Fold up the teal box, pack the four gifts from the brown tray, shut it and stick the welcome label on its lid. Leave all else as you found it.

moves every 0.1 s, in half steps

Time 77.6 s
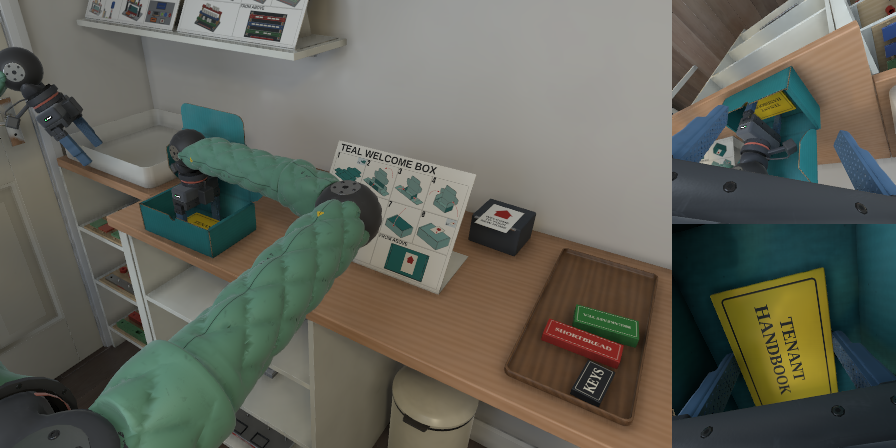C530 R416664521500600500554500584094e505603430 L362611517546588508479502598110e229603460

R502498499500500500509
hold
hold
R500486497
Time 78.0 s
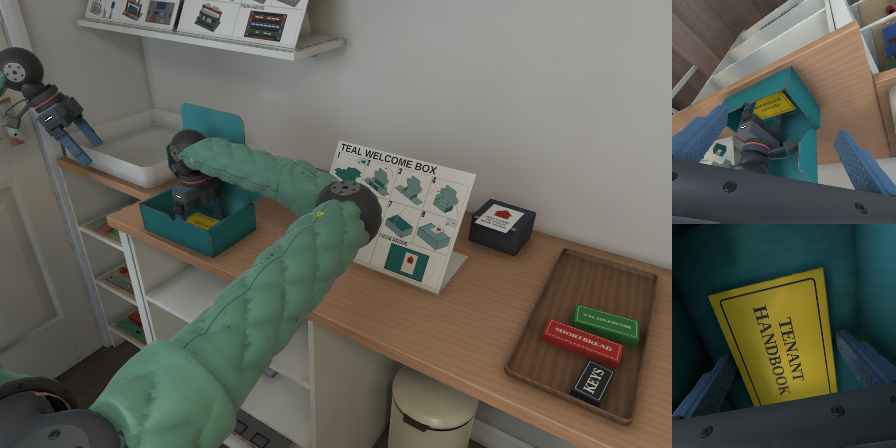C530 R416664521500600500554500584103e505603430 L362611517546588508480502598110e229603460

R499448496
R504406495
R513378488
R530382473
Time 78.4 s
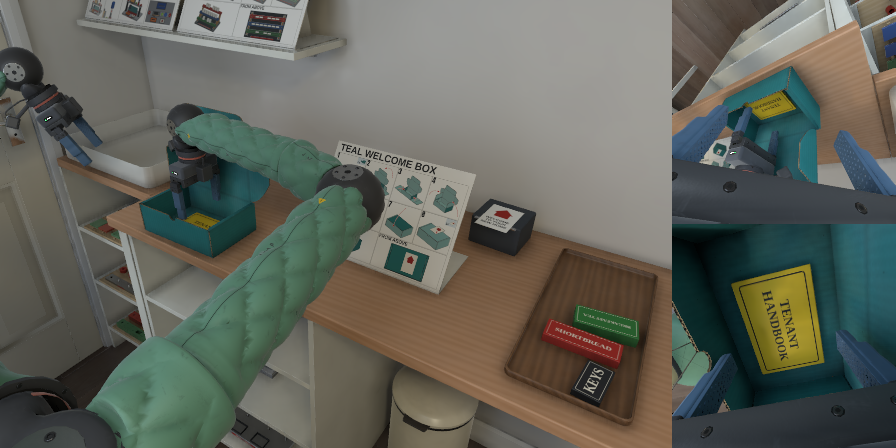C530 R417645520500600500554500584103e506595429 L362611517546588508480502598110e229603460

R561408451
R593444430
R608476417
R613492411e600502423
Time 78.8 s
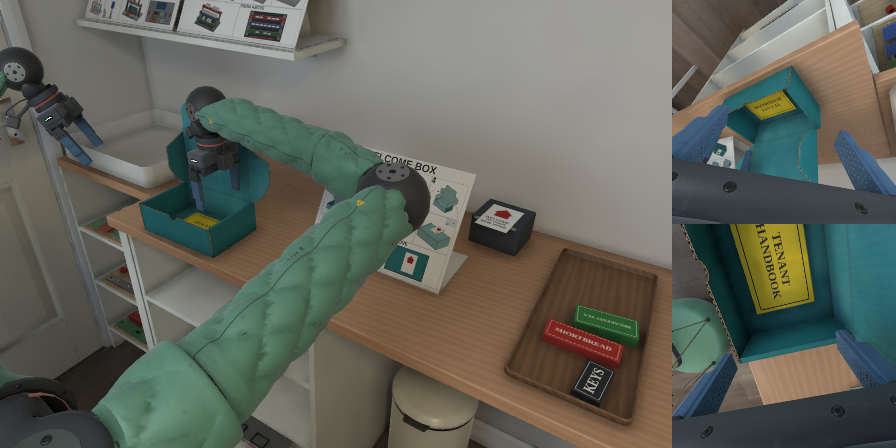C530 R435635505500600501554499584103e522588417 L362611517546588508480502598110e230603460

R612502412e595504419
R610502413
R614502415
R618502417
